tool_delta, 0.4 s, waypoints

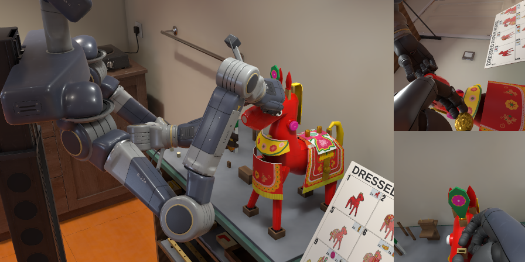R 131 448 1072, -21 70 69, 95 -1 30, 5, tips 17 33 106, 18 62 108, 6 44 74, -10 40 67, -21 39 60. L 65 574 1097, 85 39 36, -53 59 60, 24, tips 16 -27 124, 24 -66 125, 7 -66 125, -10 -42 56, -22 -42 51. Base. Camera 832, -2 44 90, 100 4 0

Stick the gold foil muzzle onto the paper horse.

R500500500t500500500i499500500m500500500l500500500 L499441455520471488485t502482495i499509498m500509497r500499499l500500499 B500500500
